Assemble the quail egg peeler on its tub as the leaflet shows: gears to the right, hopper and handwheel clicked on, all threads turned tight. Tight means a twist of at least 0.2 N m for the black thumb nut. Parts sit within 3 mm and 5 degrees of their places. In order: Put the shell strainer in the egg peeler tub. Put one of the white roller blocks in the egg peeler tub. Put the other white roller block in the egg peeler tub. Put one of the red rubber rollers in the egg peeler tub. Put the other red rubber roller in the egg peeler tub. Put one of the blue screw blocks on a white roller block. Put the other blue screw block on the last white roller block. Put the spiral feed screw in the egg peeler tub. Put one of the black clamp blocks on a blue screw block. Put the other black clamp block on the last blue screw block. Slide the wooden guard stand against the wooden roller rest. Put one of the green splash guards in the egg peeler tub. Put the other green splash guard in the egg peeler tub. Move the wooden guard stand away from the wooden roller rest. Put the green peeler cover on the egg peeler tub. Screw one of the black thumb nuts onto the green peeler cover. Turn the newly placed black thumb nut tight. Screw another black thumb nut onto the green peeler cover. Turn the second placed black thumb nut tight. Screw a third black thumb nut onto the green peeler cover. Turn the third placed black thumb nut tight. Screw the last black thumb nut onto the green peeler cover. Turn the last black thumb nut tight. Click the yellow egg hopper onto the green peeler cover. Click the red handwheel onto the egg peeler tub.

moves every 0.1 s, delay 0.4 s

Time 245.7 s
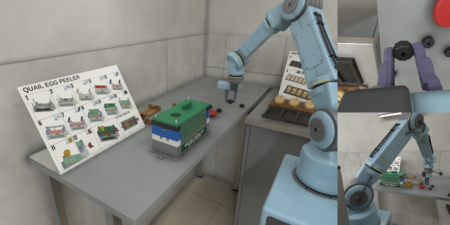C523 R575596516500600501404500529026e610493462

R469478460499485500500
R470479463499485500500
R473481466500487500500
R480486474500490500500
R487491484499494500500
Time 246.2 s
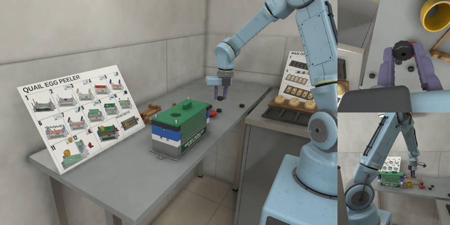C523 R558583493500600501400500500026e605483447

R494496493499497500500
R498499498
hold
hold
R496504503
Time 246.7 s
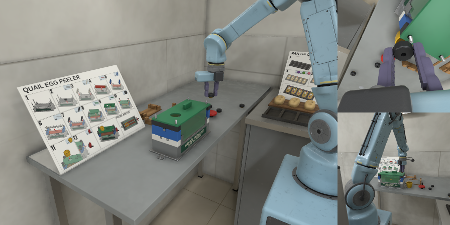C523 R546574477500600500402500478026e603479438

R492507505
R492509505
R496508502500502500500
R499506500500509500500
R500505499500517500500
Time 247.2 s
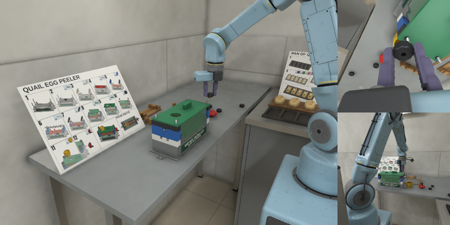C523 R545575477500600500403500478026e602480438

R500504496500530501500
R500503495500541501500
R498503494500548500500
R497503495500551500500
R497503495500550500500
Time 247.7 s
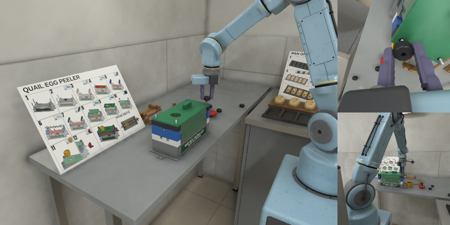C523 R542579478500600499400500491026e599482441

R497503496500545500500
R498502498500527500500
R499501499
hold
hold
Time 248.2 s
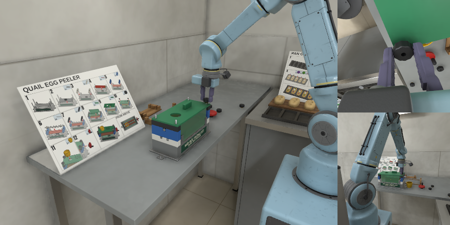C523 R541581476499600500429500571026e595480436

R498501499500522500500
R495502498500544500500
R494502499500552500500
R494502500500553500500
R494502501500554500500
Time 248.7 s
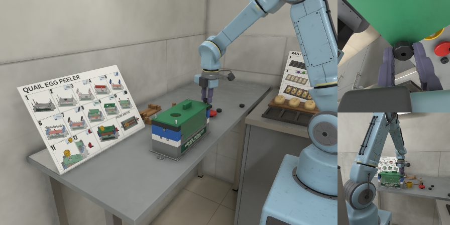C523 R541581475500600500448500586026e593480435

R495502503500555501500
R495502504500557501500
R496502505500557501500
R497502505499557500500
R499502506499557501500
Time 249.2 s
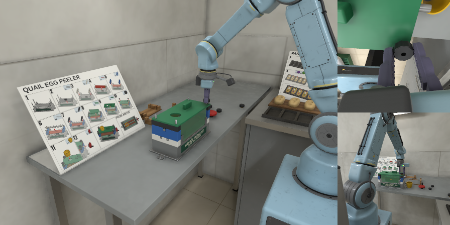C523 R538581475500600500537500593026e588481431

R500502506500559501500
R502502506500559501500
R503502505499558501500
R504502504499557501500
R505502503500558501500
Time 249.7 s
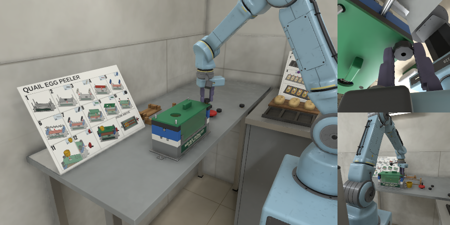C523 R536581477500600500599500513026e581482428

R506502502500558500500
R507502501500557501500
R507502499500557501500
R507502498499558500500
R506502497499559500500
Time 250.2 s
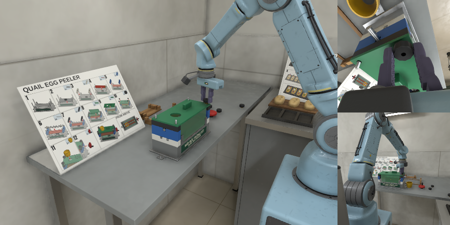C523 R537581480500600500557500418026e575483424

R506502495500558500500
R505502494500557500500
R503502495499543500500
R501502497499519500500
hold
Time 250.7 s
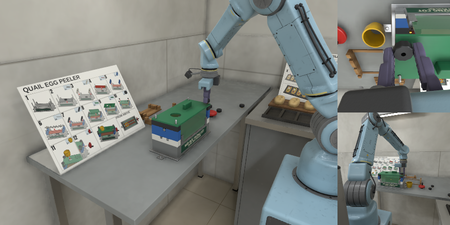C523 R540581481500600500454500411026e569485418

hold
R500500500500500500500
hold
hold
hold
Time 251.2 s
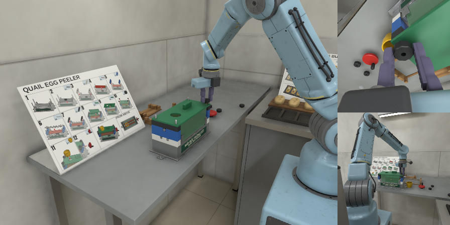C523 R542581479500600500412500453026e564487413

R500500500500500500510
hold
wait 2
R499500500500497500500
R499501502500478500500
R498502505500456500500
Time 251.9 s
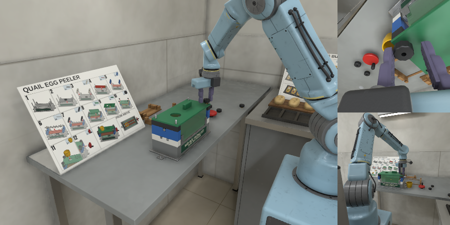C523 R542581480500600500411500454036e564487413

R496501506500445500500
R494500505500444500500
R493499502500443500500
R492500501500443500500
R492500499500443500500
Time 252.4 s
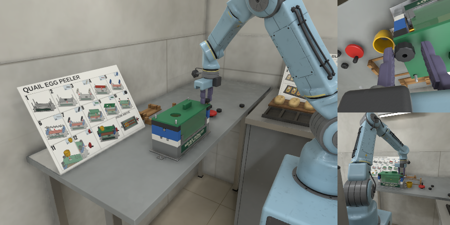C523 R541582481500600500440500420036e567486416

R492500498500442499500
R493500496500443499500
R494500494500443500500
R496500493500443500500
R498500493500443500500
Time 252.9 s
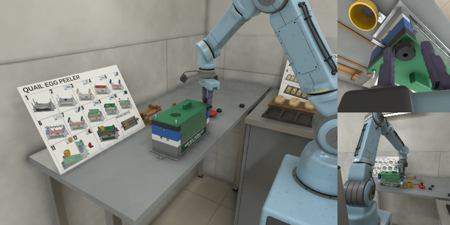C523 R537581481500600500541500409036e573484423

R499500492500443499500
R500500492500444499500
R502500492500444500500
R504500493500443500500
R505500494500444500500
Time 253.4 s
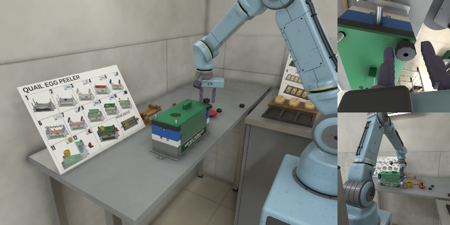C523 R535582478500600500600500494036e579483428

R505500496500444500500
R507500497501446500500
R508500498501446500500
R507500499500446499500
R507500502500446499500
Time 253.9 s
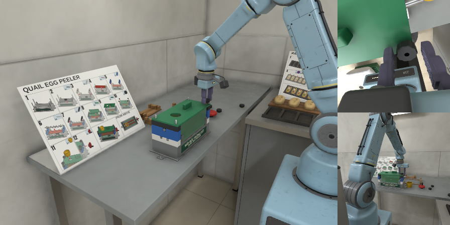C523 R537581474500600500554500584036e585481430

R507500503500446500500
R507500503500448500500
R506501505500449499500
R504500506500449499500
R502500507500449500500
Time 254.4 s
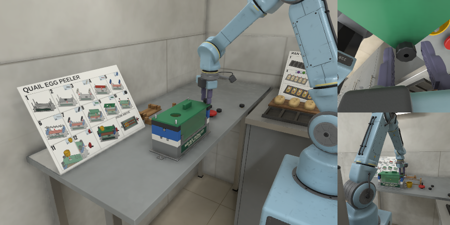C523 R541581474500600500456500590036e592480434

R499500507500447500500
R497500506500451500464
R498500504500470500500
hold
hold
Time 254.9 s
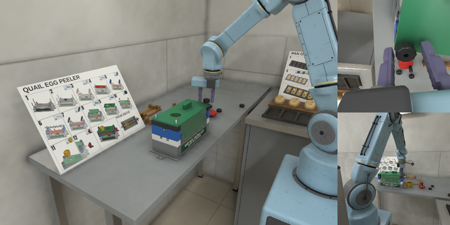C523 R543581477500600500401500514036e597481439

hold
hold
hold
hold
R499500498500523500500
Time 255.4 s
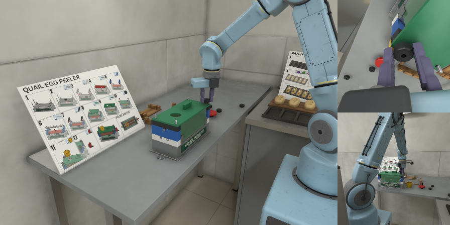C523 R542581478500600500403500477025e599482442

R499501495500546500500
R498501495500554501500
R497500495500554501500
R497500496500554501500
R496500496500554501500
R495500497500555501500
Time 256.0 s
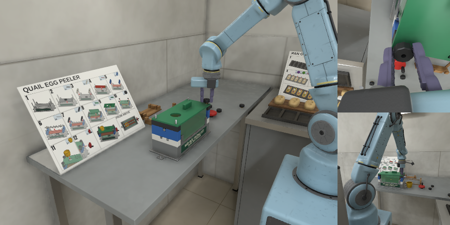C523 R542581477500600500402500521025e597482440

R495500498500554500500
R495500499500554500500
R495500500500554500500
R495500501500554500500
R496500502500555500500
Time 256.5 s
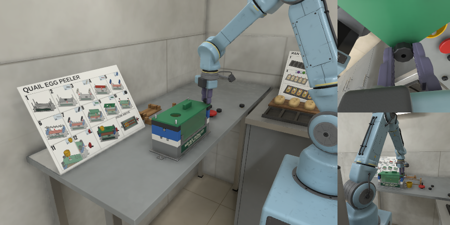C523 R540581475500600500467500594025e592481434

R496500503500556500500
R497500503500556500500
R498500504500557501500
R499500504500557501500
R500500504499556500500
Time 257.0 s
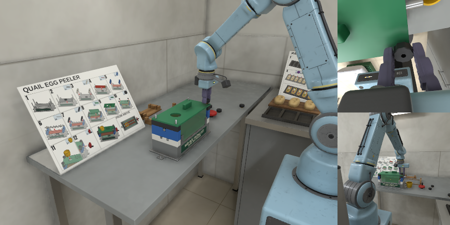C523 R537582476500600500563500577025e586481431

R501500504499557501500
R502500504499558501500
R503500503499557501500
R504500503500557501500
R505500502500556500500e492502493
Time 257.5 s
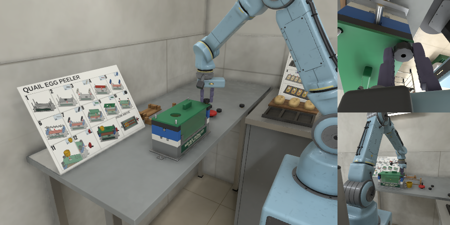C523 R536582479500600500598500482025e579483427

R505500500500556500500
R505500499500558501500
R505501498500558501500
R505501497500556500500
R505501496500557500500
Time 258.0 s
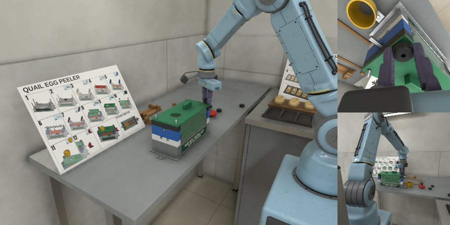C523 R538582481500600500531500405025e574484424

R504501495500557500500
R503501496500547500500
R501501497500523501500
hold
hold
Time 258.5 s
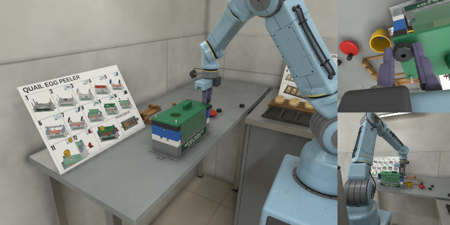C523 R541582480500600500430500428025e567486417

R500501500500500500511
hold
hold
hold
R499500500499497500500
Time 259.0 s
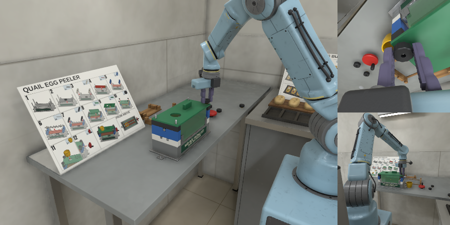C523 R542582479500600500412500453025e564487413

R499500503499478500500
R498500506500456500500
R496500506501446500500
R494499505500444500500
R493499503500443500500
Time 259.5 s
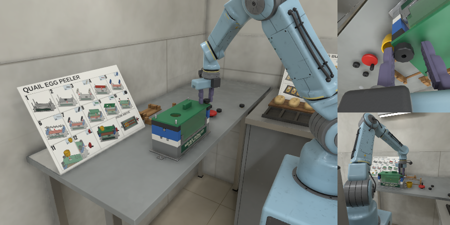C523 R542582479500600500414500448036e564487414

R493500501500443500500
R492500499500443500500
R492500498500444500500
R493500496500443500500
R494500494500443499500
